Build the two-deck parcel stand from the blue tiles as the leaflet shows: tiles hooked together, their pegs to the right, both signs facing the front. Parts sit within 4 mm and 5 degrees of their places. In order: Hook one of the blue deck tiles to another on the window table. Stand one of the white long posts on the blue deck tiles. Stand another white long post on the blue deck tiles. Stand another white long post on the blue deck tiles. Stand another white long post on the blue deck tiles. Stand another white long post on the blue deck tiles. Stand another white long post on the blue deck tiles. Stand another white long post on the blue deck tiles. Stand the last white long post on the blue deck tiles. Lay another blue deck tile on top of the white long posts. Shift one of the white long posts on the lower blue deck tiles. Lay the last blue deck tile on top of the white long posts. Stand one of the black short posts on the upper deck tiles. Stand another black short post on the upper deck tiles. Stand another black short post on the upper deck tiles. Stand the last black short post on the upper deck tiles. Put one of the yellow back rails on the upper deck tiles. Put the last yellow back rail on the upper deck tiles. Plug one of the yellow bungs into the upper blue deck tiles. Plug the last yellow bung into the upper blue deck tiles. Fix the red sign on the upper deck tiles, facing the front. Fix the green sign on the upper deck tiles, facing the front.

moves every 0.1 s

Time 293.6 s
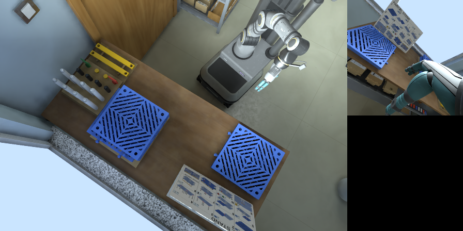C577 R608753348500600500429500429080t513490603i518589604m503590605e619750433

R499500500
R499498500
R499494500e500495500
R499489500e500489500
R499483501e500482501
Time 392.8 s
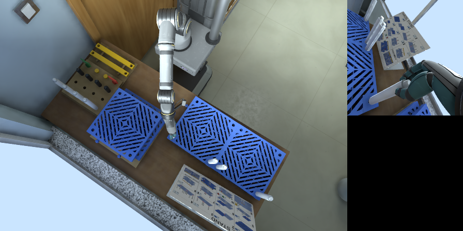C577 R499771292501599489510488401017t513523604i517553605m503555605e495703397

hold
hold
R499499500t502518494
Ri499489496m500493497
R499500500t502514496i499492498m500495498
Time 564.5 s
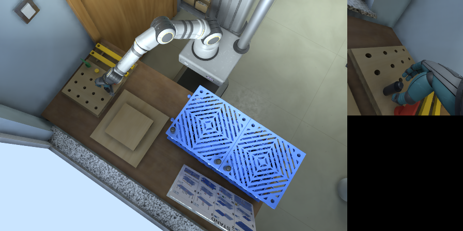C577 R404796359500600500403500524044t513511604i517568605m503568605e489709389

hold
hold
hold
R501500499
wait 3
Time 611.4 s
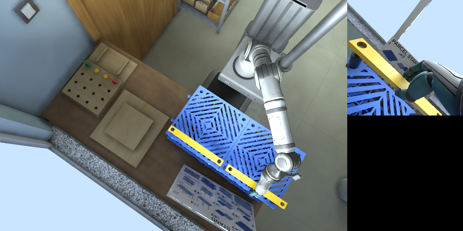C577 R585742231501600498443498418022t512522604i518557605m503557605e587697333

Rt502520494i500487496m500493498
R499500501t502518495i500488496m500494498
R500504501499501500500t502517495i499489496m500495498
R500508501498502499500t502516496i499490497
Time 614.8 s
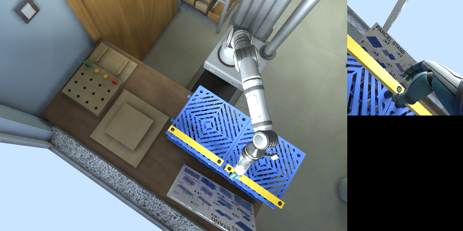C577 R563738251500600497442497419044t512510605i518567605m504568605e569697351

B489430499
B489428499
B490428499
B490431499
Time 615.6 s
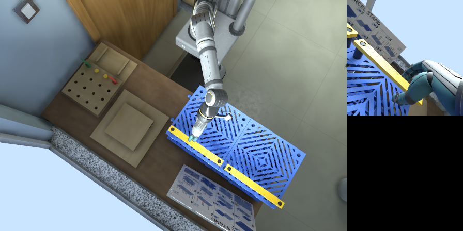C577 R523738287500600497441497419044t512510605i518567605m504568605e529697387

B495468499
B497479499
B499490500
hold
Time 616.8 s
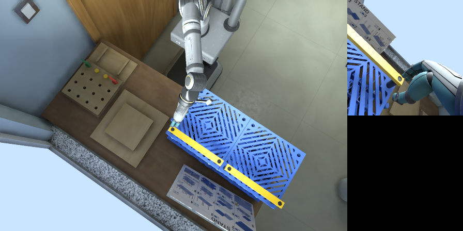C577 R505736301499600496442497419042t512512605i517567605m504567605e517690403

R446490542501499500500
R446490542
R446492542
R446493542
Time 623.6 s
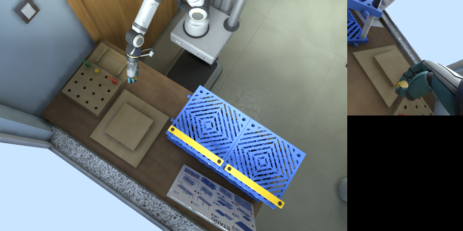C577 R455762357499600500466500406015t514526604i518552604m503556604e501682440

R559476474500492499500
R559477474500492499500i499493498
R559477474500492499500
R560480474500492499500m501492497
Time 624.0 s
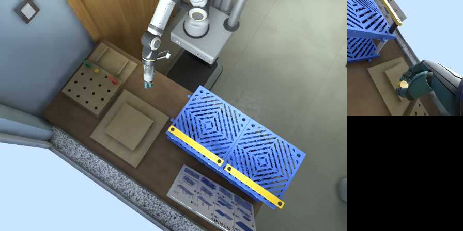C577 R475754349500600500475500403015t513525604i517552604m503556604e514677438

R560483474500492500500
R561488474500492500500
R562491473500492500500
R562494473500492499500
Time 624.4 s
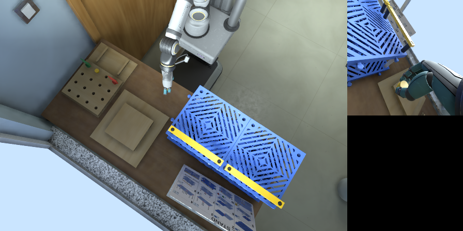C577 R497750340499600500484500401016t513525604i517552604m503556605e524676435

R562496472500492499500
R562499472500492499500
R562500472500492499500
R562500472499492500500
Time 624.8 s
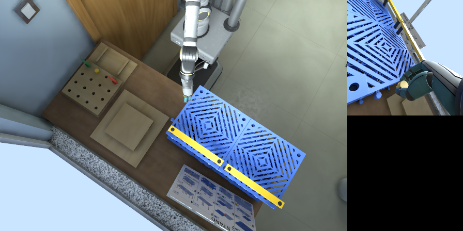C577 R519749331500600501494501400016t513525604i517552604m503556605e522676432

R562500472499492500500
R563500473499491500500
R563500473500491499500
R563500473500492499500
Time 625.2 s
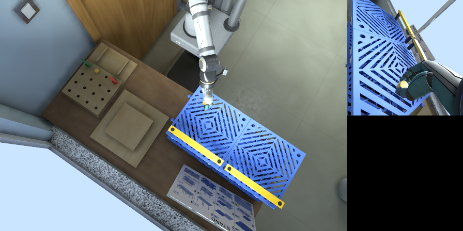C577 R541749321500600500504500400016t513525604i517552604m503556605e519679422

R563499473500492499500
R563499473499492500500
R563499473499491500500e511522459
R563500473499492500500e515525458
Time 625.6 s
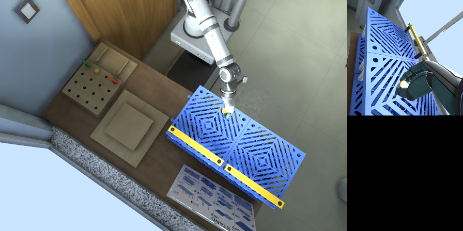C577 R563749312500600501513501401016t513525604i517552604m503556605e522685408

R563500473499492499500
R562499473499492499500
R561500474499492499500
R554504477499493500500t499515495
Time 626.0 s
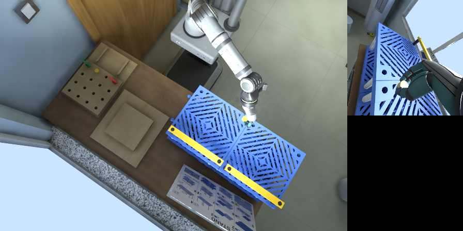C577 R585749303500600501522501403016t513525604i517552604m503556605e530696394

R545509481499494500500
R529516488499496500500
R514521493
R505517497t499512496i500495498
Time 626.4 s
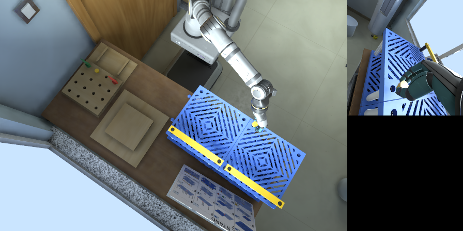C577 R595755299500600500527500404016t513525604i517552604m503556605e540705388

R500509499500499499500t499509498i500497499m501493498
hold
Rt500511497i499496499m501493497
hold
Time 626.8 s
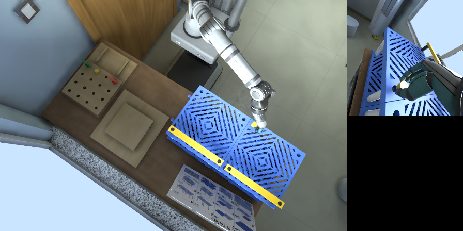C577 R596757299500600500528500404017t512524604i517552604m504556605e540706387

hold
hold
R498499501
hold
hold
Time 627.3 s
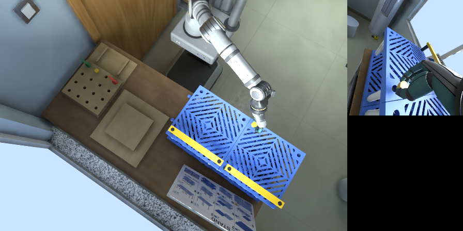C577 R595757299500600500528500404017t512524604i517552604m504556604e540706387

hold
R501501501
R503504502
R503509502
R502512501
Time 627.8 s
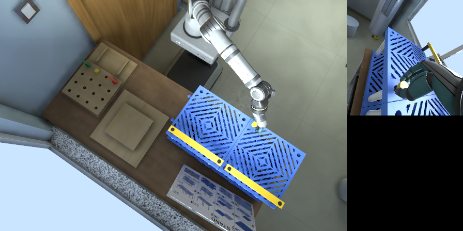C577 R596758299500600500528500404017t512524604i517552604m504556604e540706387

R500509501
hold
hold
hold
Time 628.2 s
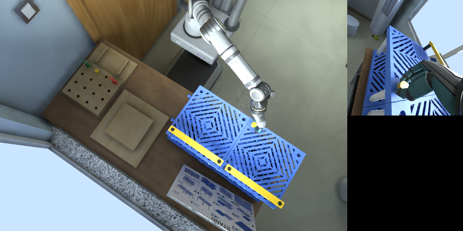C577 R596761299500600500528500404017t512524604i517552604m504556604e540707387

R499502500t501506499i500498500m500497499
R499505500t500499500i500499500m500499500
R499506500i500501500m500501500
R499504500t500499500i500502500m500502500
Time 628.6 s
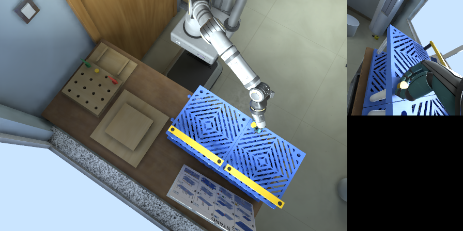C577 R597762299500600501528500404019t512522605i517552605m504556605e540707387

Rt500498500i500503500m500503500
R499499500t500497500i500503500m500503500
R499488500t500490500i500510500m500508500
R497476501t500487500i500511501m500508501
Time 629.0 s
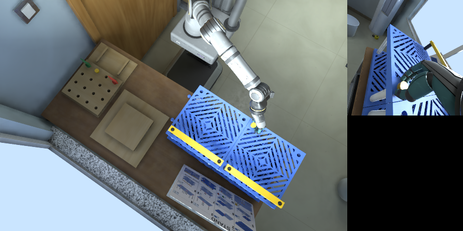C577 R597762299500600501528501404026t512520604i517557605m504561605e540707387

R491468504499501500500t501490500
R481470509499503500500t501496500i500505500
R465480515500505500500
R451490522500507500500t500501500e466467525
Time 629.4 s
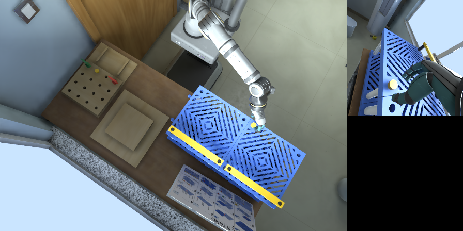C577 R591752301500600500525499403042t513511604i517566605m504567606e536701391

R440497526501508500500
R436499529500509500500
R434500529501509500500
R434500530501510500500
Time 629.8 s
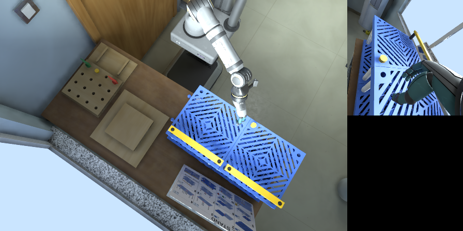C577 R570751310500600499515499401042t513512604i517566605m504567606e525689403

R434500529501510500500
R434499529501510500500
R434499529501509500500
R434499529501509500500
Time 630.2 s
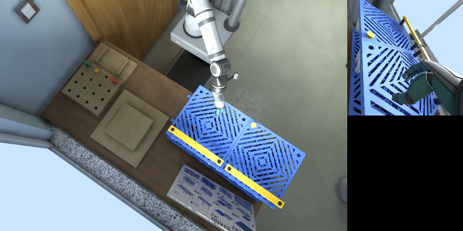C577 R548751320501600500504500400042t513512604i517566605m504567606e520681418

R434500529501509500500
R434500529501509500500
R434500529500510501500
R434499529500510501500
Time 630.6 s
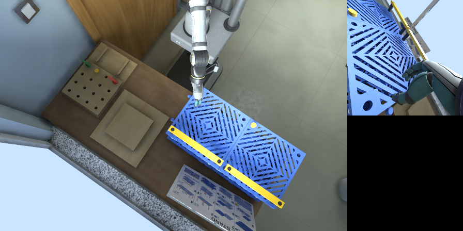C577 R525751330501600500493500400042t513512604i517566605m504567606e523677430

R435499529500510501500
R435500529501509500500
R435501529501509500500
R434503530501509500500
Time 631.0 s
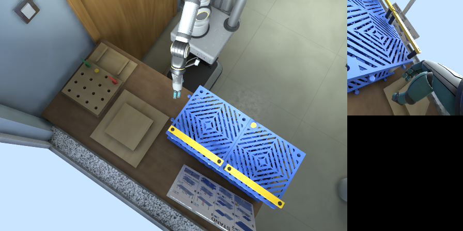C577 R503752339500600500481500402042t513512604i517566605m504567606e528675434

R435506529500509500500
R435509529500509500500
R436513529500509500500
R436516529500509500500e467504506
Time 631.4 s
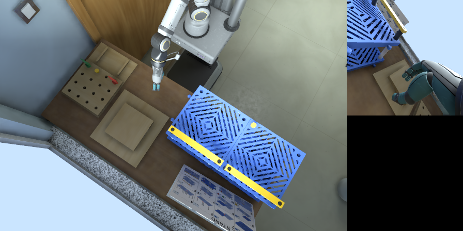C577 R480754349501600500471500404042t513512604i517566605m504567606e523676435

R437518528500509501500
R437520528500509501500
R438521527500509501500
R439522527501509500500
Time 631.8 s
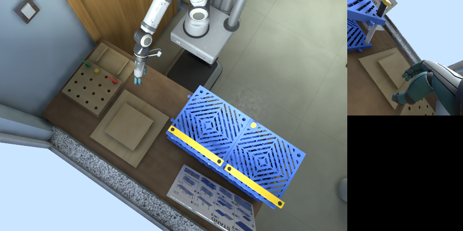C577 R458761358500600499461500408042t513512604i517566605m504567606e510678438

R438521527501509500500
R438521528500509500500
R438521528500509501500
R438522528500509501500
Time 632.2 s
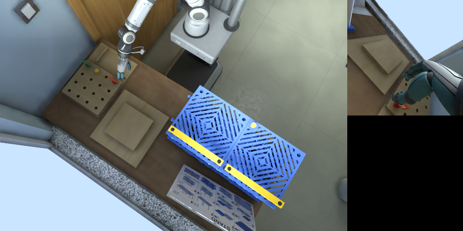C577 R437768368501600500451500413042t513512604i517566605m504567606e497684439

R439522527500509501500
R439522527500509501500
R439521527500509501500
R438521527500509500500
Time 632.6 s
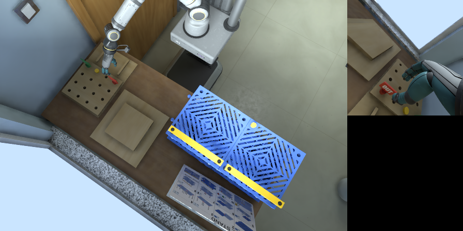C577 R418775376500600500443500418042t513512604i517566605m504567606e485694440

R438521527500509500500
R439523527500509501500
R444530525500508501500
R451539521500507501500
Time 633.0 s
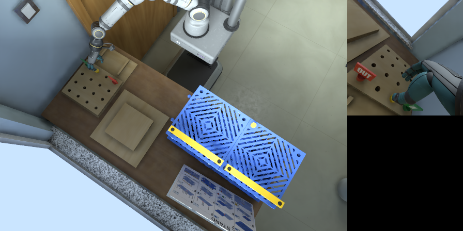C577 R394784386501600500434501425042t513512604i517566605m504567606e474708439

R465548515500505501500
R479551508500503501500
R491546503500502501500
R497538500
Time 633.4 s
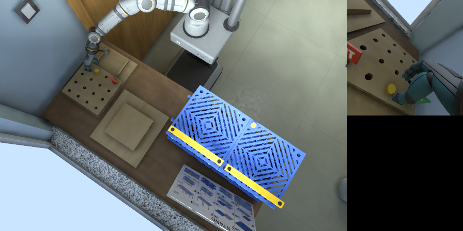C577 R385801390501600500431501428042t513512604i517566605m504567606e468724438

R500523500
hold
hold
R500500499
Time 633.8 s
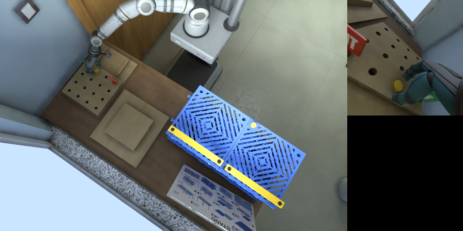C577 R385807390500600500430500428042t513512604i517566605m504567606e467727437

hold
hold
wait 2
R501499500
R501499499
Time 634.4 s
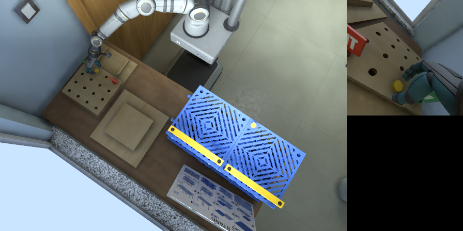C577 R385807390500600500430500428042t513512604i517566605m504567606e467728437

hold
R501500499
hold
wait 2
R500507500t500506500i501495500m499494500
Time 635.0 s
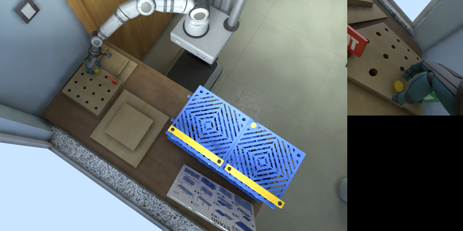C577 R385807390500600500430500428042t513512604i517566605m504567606e467727437

R500513499t500511500i501489500m499488500
R500513499t500512500i500488500m500487500
Rt500503500i500498500m500498500
Rt501515496i499491498m500495498
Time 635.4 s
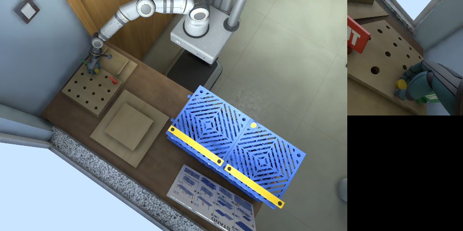C577 R385810390500600500430500428022t513521605i518557605m503556605e467730437

Rt503528489i499483494m500491496
Rt504536483i499476490m501487495
Rt504532484i499476490m501488495
Rm501488495
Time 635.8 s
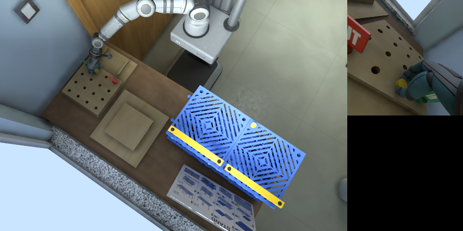C577 R385811390500600500430500428016t513526604i520555605m504554605e467730437

R500498500t503529486i499478491
R501487499t504526489i494482493m500491497
R500473499t506521492i493486495m500492497
R501454499t507517494i494488496m500494498
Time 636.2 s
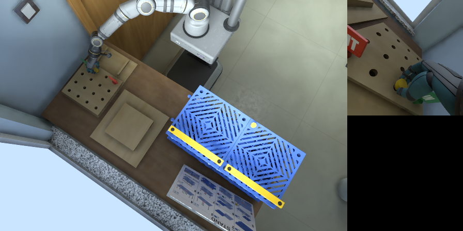C577 R385805390500600500430500428016t511526603i520555605m503554605e467727437

R504443498500499500500t507514496i497489496m501495498
R515439494500497500500t505511497i498490497m501496499
R528443488500494500500t502510497i499491497m501497499
R542454482500490500500t500510497m501499499
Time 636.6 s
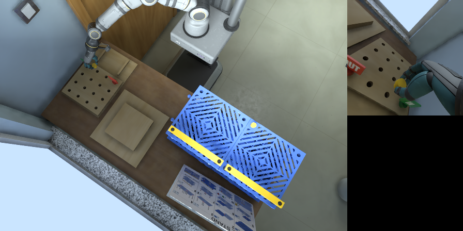C577 R391786387499600500433500425017t515524604i518556605m503553605e472712439

R552465477500488499500t499512497i499489497m500498499
R559473475500486499500t500516495i499487496m500496499
R561477473500486499500t501520493i499484495m500494498
R562478473500486499500e527470508
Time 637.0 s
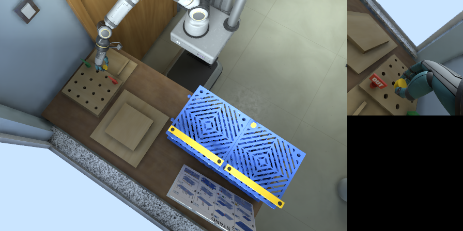C577 R411776379499600500446500416017t514525604i519555605m503553605e481698441

R561479473500486499500t501519493i498485495m501495498
R561479473500486499500i498486495
R561479473500485499500t500517494i498487495m501496498
R562479472500485499500i499487496
